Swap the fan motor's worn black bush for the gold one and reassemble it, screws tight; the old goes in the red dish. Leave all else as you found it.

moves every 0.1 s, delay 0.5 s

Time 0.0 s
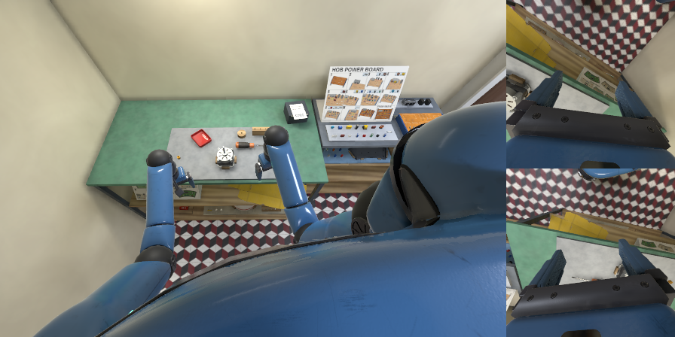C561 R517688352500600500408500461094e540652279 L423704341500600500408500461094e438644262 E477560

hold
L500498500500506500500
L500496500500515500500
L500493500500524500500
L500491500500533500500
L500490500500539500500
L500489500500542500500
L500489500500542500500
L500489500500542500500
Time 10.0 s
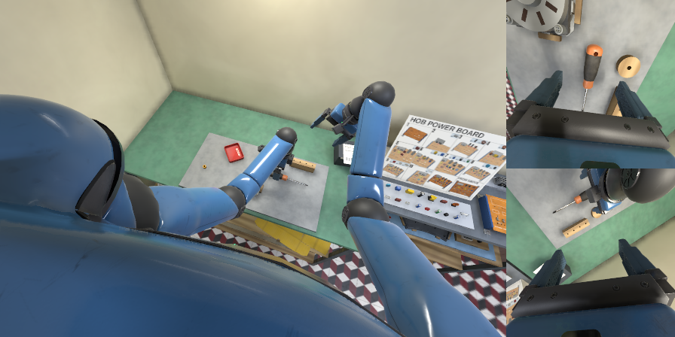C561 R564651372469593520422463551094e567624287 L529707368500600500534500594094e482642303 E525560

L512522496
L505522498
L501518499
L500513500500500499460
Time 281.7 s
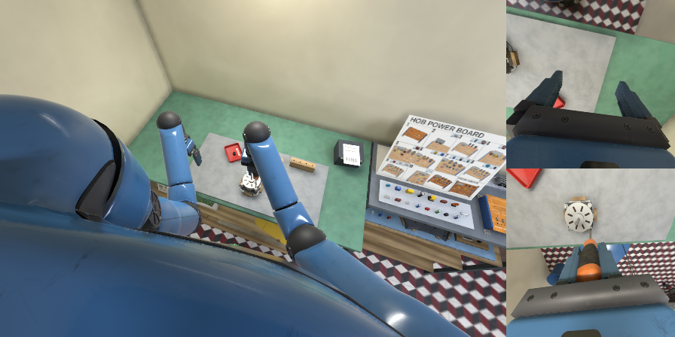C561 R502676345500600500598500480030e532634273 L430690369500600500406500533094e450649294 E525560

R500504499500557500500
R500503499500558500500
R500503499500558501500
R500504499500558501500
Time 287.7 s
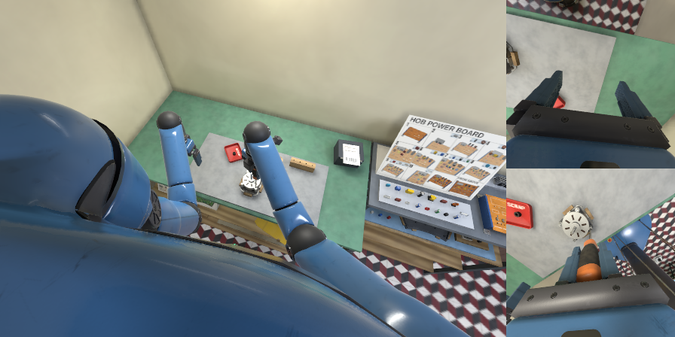C561 R502676345500600500563500422030e532634274 L430690369500600500406500533094e449649294 E525560

R500504500500520500500
R500504500500520500500
R500504500500522500500
R500504499501536500500
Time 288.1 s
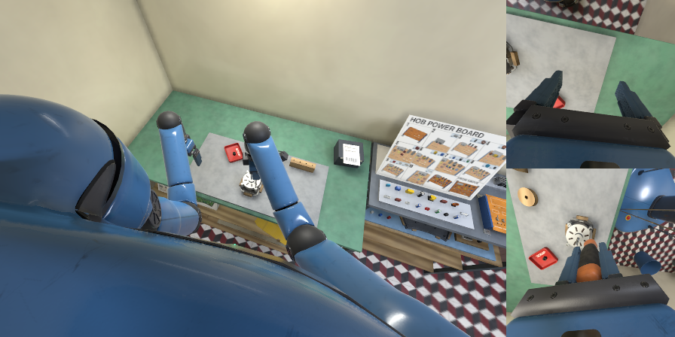C561 R502676345500600500498500400030e532634273 L430690369500600500406500533094e450649294 E525560

R500504499501550500500
R500504500501556501500
R500504500500558501500
R499504500500558500500
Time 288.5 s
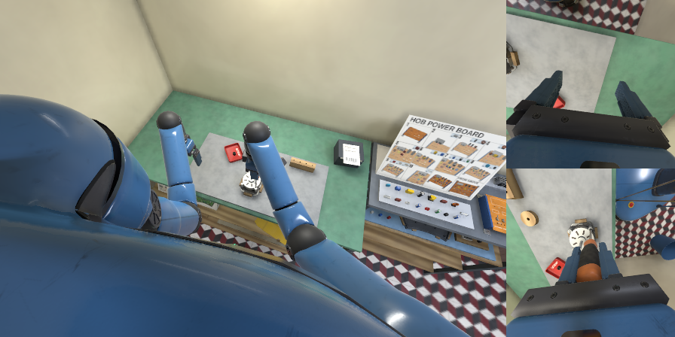C561 R502676345500600500468500405030e532634274 L430690369500600500406500533094e450649294 E525560

R499504500500558500500
R500504500501558500500
R500504501501558500500
R500504501501558500500
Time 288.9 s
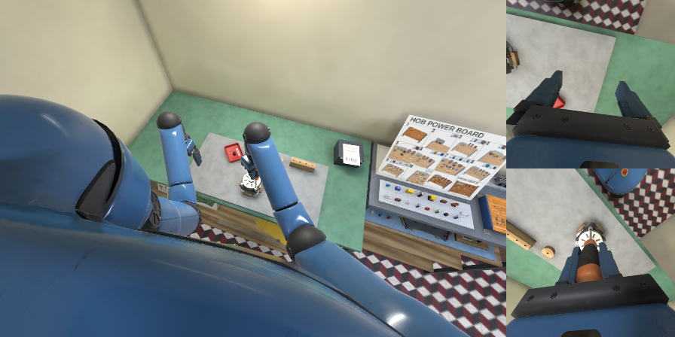C560 R502676345500600500413500451030e532634273 L430690369500600500406500533094e450649294 E525560

R500504501501558500500
R500504501501558500500
R501504501501558500500
R501504500501558500500
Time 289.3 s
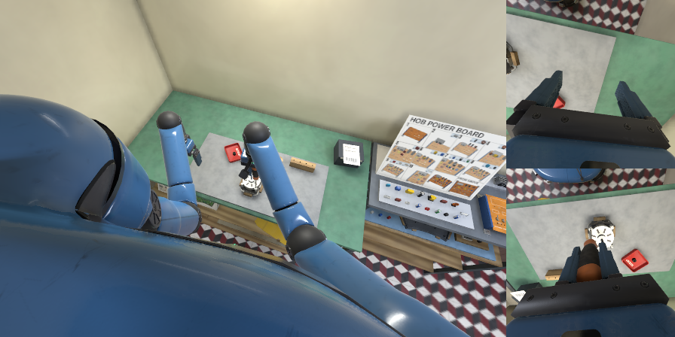C561 R502676345500600500407500536030e532634273 L431690369500600500406500533094e450649294 E525560

R501503500501554500500
R500499500501534500500
R500495500500509500500
R500494500500479500500
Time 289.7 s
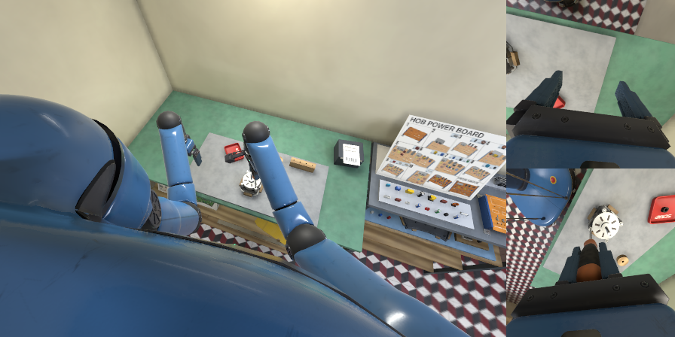C561 R502676345500600500467500594030e532634274 L430690369500600500406500533094e450649294 E525560

R500497500500455500500
R500499499500445500500
R500499499500443500500
R500499499500443500500
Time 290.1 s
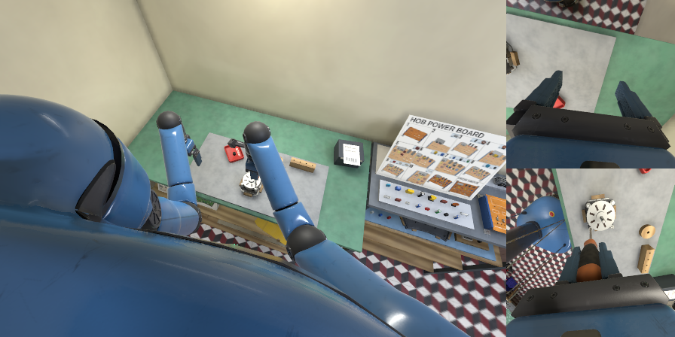C561 R502676345500600500528500596030e532634273 L430690369500600500406500533094e450649294 E525560

R500500500499443500500
R500500500499443500500
R500499500500444500500
R500499499500443500500
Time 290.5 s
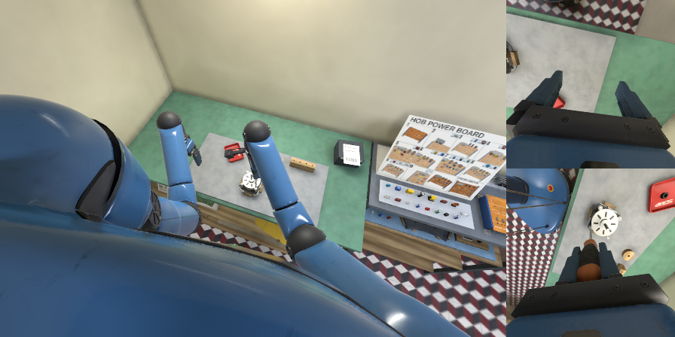C561 R502674345500600500462500592030e532634273 L430690369500600500406500533094e450649294 E525560

R500500499500443500500
R501500499500443500500
R501499500500443500500
R500499500500443500500
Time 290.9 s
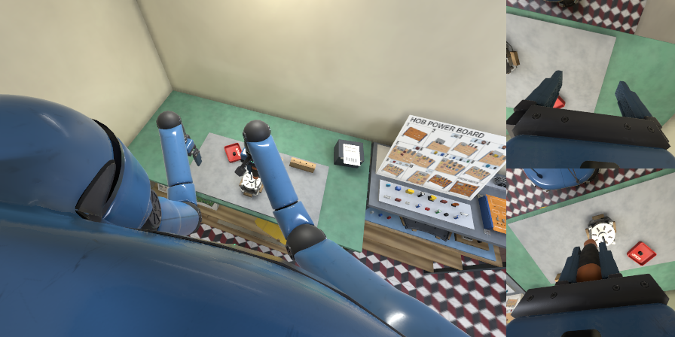C561 R502674345500600500405500530030e532634273 L430690369500600500406500533094e450649294 E525560

R500500500500443500500
R500500500500443500500
R501499500500443500500
R500499500500444500500
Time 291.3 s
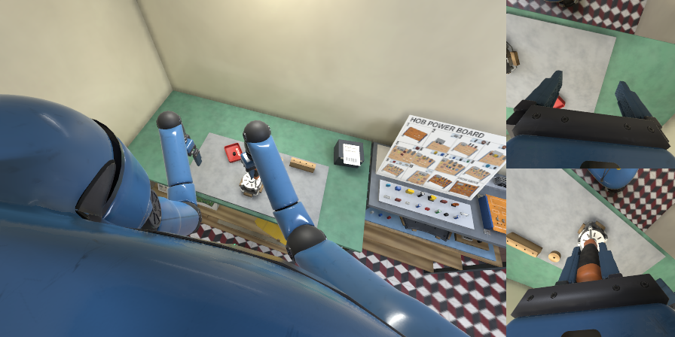C561 R502675345500600500416500446030e532634273 L430690369500600500406500533094e450649294 E525560

R500500500500443500500
R500500500500443500500
R500499500500443500500
R500499500500443500500
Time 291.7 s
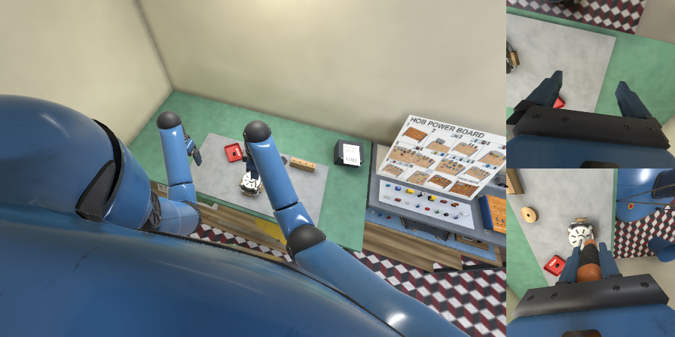C561 R502675345500600500487500401030e532634273 L430690369500600500406500533094e450649294 E525560

R500500500500448500500
R500504500500468500500
R500508500500489500500
R500506500
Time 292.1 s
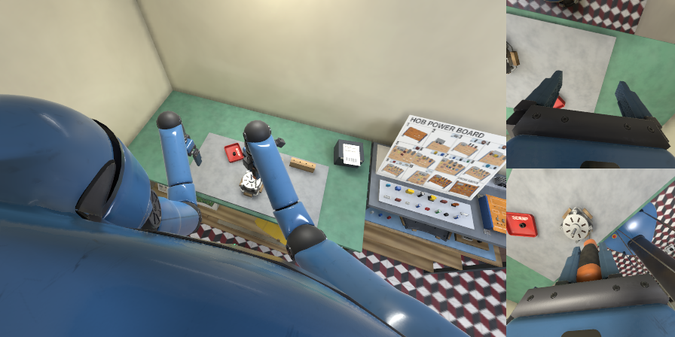C561 R502675345500600500568500426030e532634273 L430690369500600500406500533094e450649294 E525560

R500504499500500500500
hold
hold
R500504500500524500500
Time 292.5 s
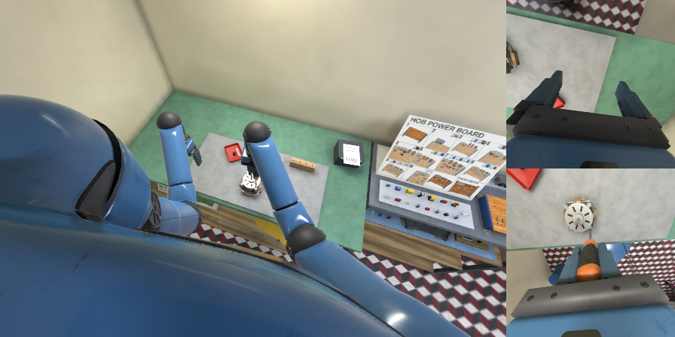C561 R502676345500600500598500479030e532634273 L430690369500600500406500533094e450649294 E525560

R500504500500549500500
R500504499500557500500
R500504499500557500500
R500504499500558500500
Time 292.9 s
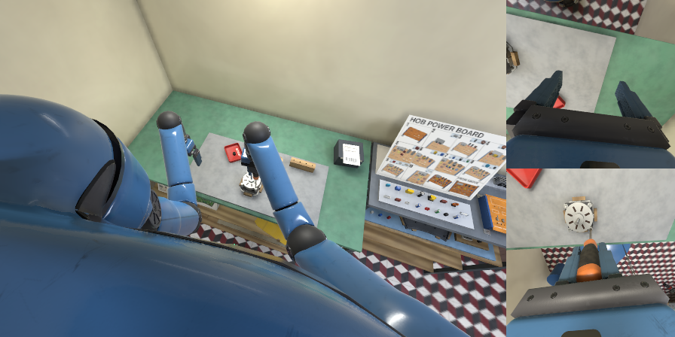C560 R502676346500600500598500479030e532634274 L430690369500600500406500533094e450649294 E525560

R500504499500558501500
R500504499500558501500
R500504499500558500500
R500504500500558500500
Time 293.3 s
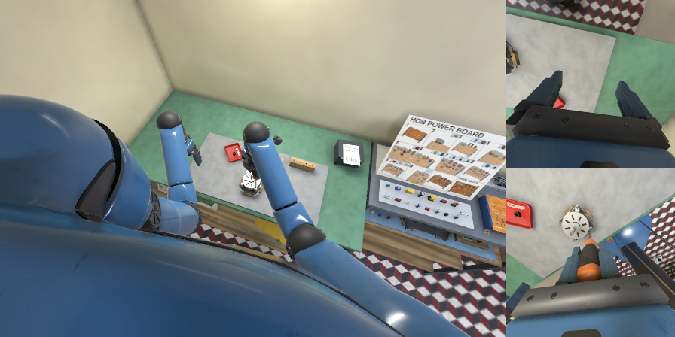C561 R502676345500600500563500422030e532634274 L430690369500600500406500533094e450649294 E525560

R500504500500558500500
R500504500501558500500
R500504500501558500500
R500504500501558500500
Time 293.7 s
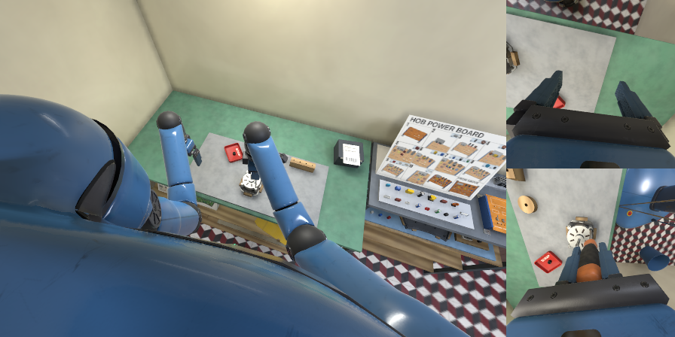C561 R502676345500600500481500402030e532634273 L430690369500600500406500533094e450649294 E525560

R500504500501559500500
R500504500501558500500
R500504500501558500500
R500504500501558500500
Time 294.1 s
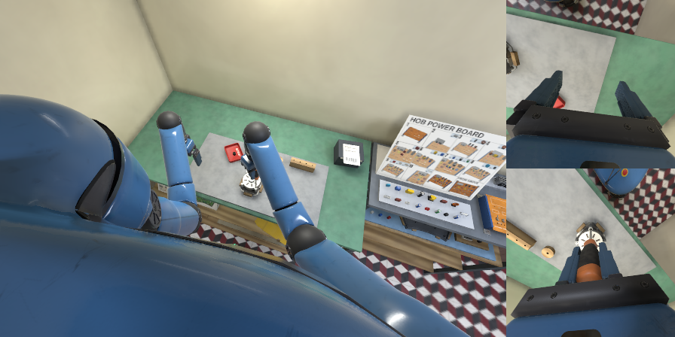C561 R502676345500600500413500451030e532634274 L430690369500600500406500533094e450649294 E525560

R500504501501558500500
R500504501501558500500
R501504501501558500500
R501504500501558500500
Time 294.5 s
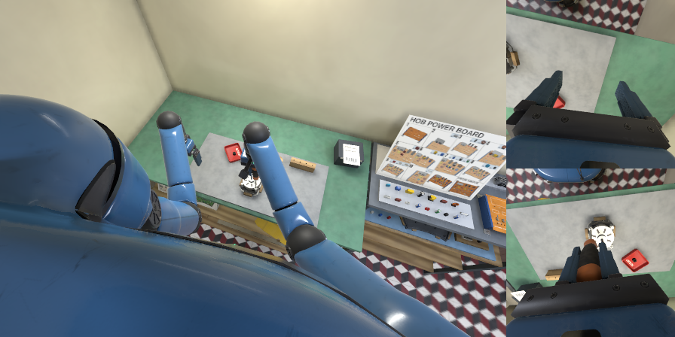C561 R502676345500600500407500536030e532634274 L430690369500600500406500533094e450649294 E525560

R501503500501554500500
R500499500501534500500
R500495500500508500500
R500494500500478500500
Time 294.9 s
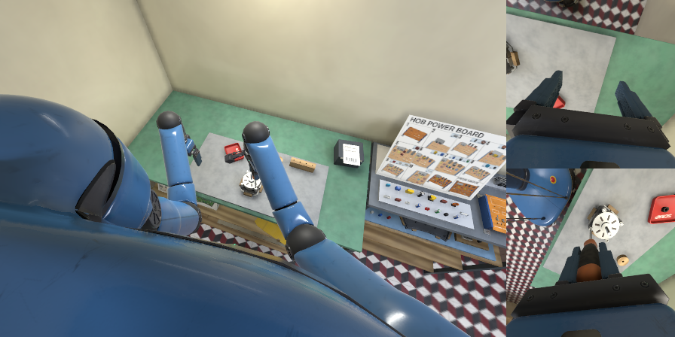C560 R502676345500600500467500595030e532634274 L430690369500600500406500533094e450649294 E525560

R500497500500458500500
R500499499500462500500
R500499499500474500500
R500499500500480500500
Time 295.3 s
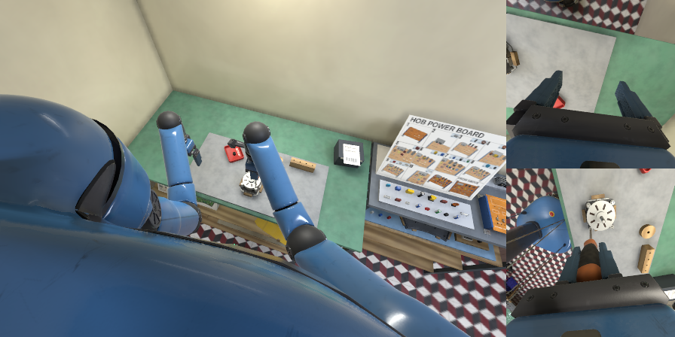C561 R502676345500600500528500596030e532634273 L430690369500600500406500533094e450649294 E525560

R500500500500481500500
R500500500500481500500
R500500500500479500500
R500499499500465500500
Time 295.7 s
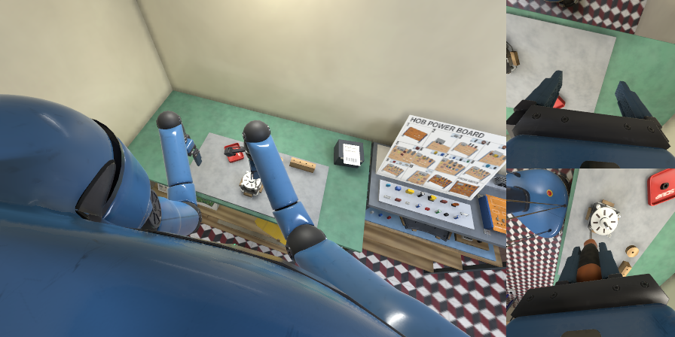C561 R502675345500600500478500598030e532634273 L430690369500600500406500533094e450649294 E525560

R500499499499451500500
R500500499499445500500
R501500500500444500500
R501499500500443500500
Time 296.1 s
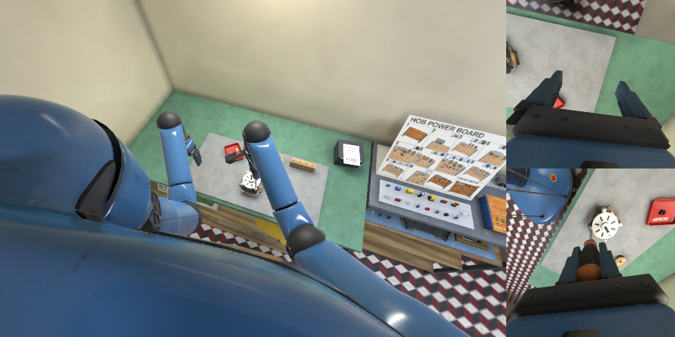C561 R502675345500600500450500587030e532634273 L430690369500600500406500533094e450649294 E525560

R500499500500443500500
R500499499500443500500
R500500499500443500500
R500500500499443500500
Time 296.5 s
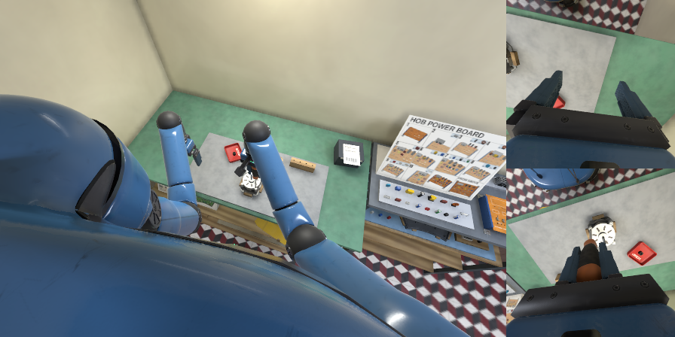C561 R502675345500600500405500530030e532634273 L430690369500600500406500533094e450649294 E525560

R500500500499443500500
R501499500500443500500
R501499500500444500500
R500499500500444500500
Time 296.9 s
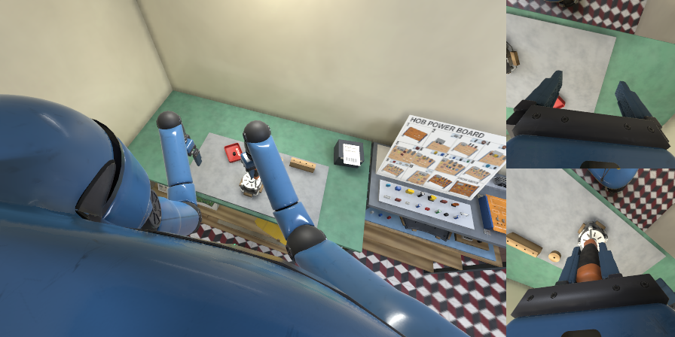C561 R502675345500600500416500446030e532634273 L430690369500600500406500533094e450649294 E525560

R500499500500443500500
R500500500500443500500
R500500500500443500500
R500499500500443500500
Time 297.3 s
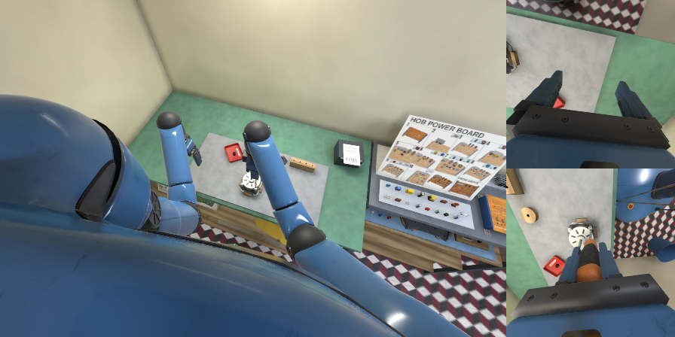C561 R502675345500600500487500401030e532634273 L430690369500600500406500533094e450649294 E525560

R500500500500447500500
R500504500500468500500
R500508500500489500500
R500506499
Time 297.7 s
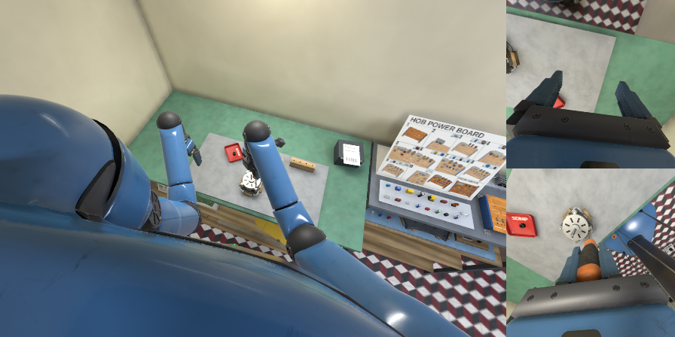C561 R502675345500600500567500426030e532634273 L430690369500600500406500533094e450649294 E525560

hold
hold
hold
R500503500499524500500
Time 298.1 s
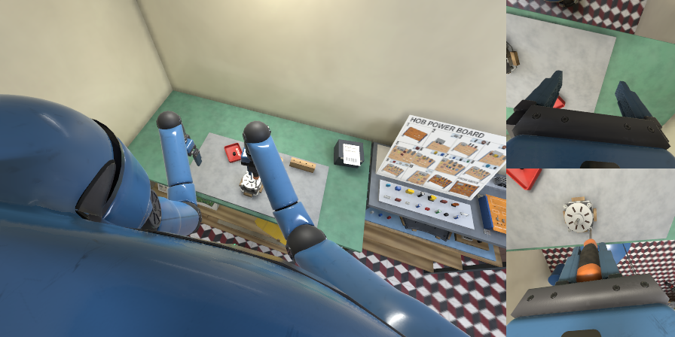C561 R502676345500600500598500479030e532634273 L430690369500600500406500533094e450649294 E525560

R501503500500549500500
R501504499500557500500
R500504499500558500500
R500504499500558500500
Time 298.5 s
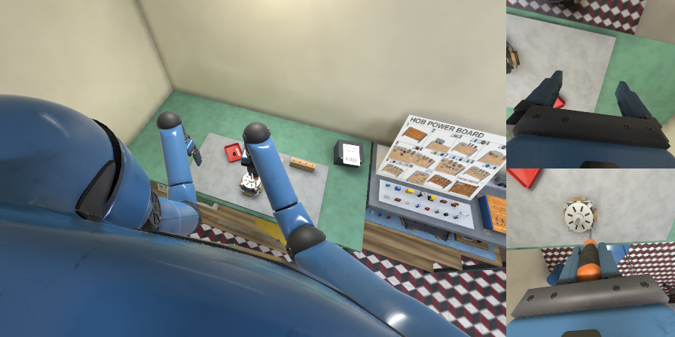C561 R502676345500600501598500479030e532634273 L430690369500600500406500533094e450649294 E525560

R500503499500558501500
R500504500500558501500
R500504500500558500500
R499504499500558500500
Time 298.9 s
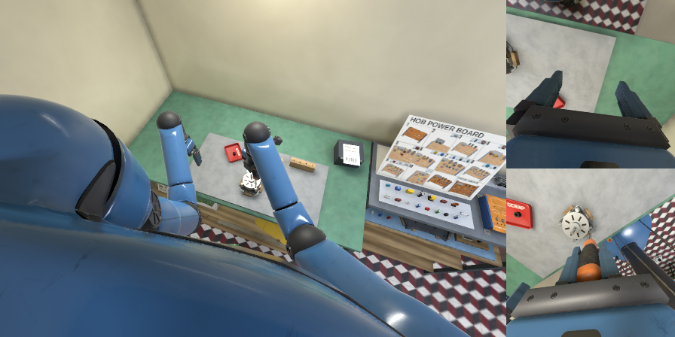C561 R502676345500600500563500422030e532634274 L430690369500600500406500533094e450649294 E525560

R499503499501558500500
R500503500501558500500
R500504500500558501500
R500504500501558501500
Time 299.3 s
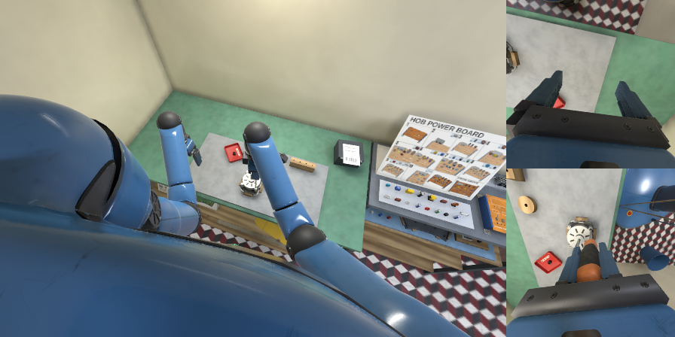C561 R502676345500600500481500402030e532634274 L430690369500600500406500533094e449649294 E525560

R499504500501558500500
R499504501500558500500
R500504501501558500500
R500504500501558500500
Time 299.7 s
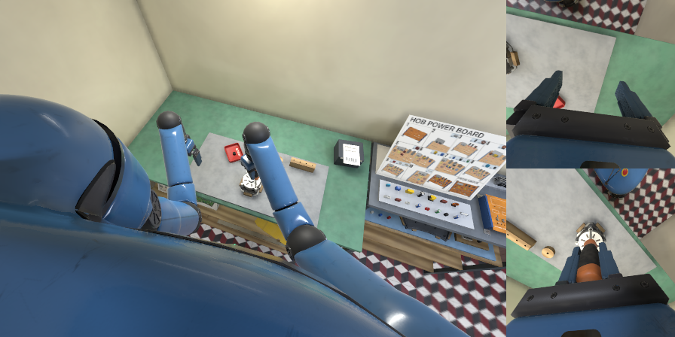C561 R502676345500600500413500451030e532634273 L430690369500600500406500533094e450649294 E525560

R500504500501558500500
R500504501501558500500
R501503501501558500500
R501504501501558500500
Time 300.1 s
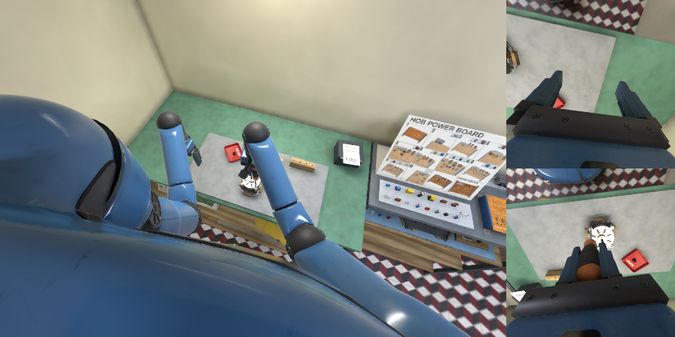C560 R502676345500600500407501536030e532634274 L430690369500600500406500533094e450649294 E525560

R501503500501554500500
R500499500501534500500
R500495500500508500500
R500494500500478500500
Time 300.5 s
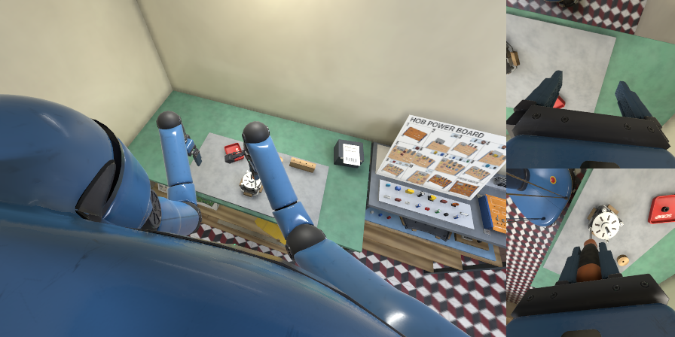C560 R502676345500600500467500595030e532634274 L430690369500600500406500533094e450649294 E525560

R500496500500455500500
R500499499500445500500
R500499499500443500500
R500500499500443500500
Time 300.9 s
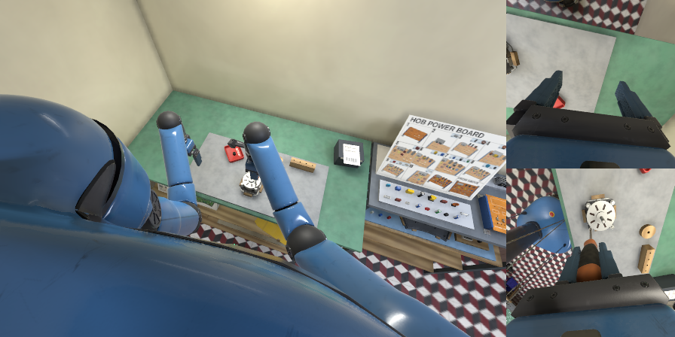C561 R502676345500600500528500596030e532634273 L430690369500600500406500533094e450649294 E525560

R500500500499443500500
R500500500499443500500
R501499500500444500500
R501499499500444500500
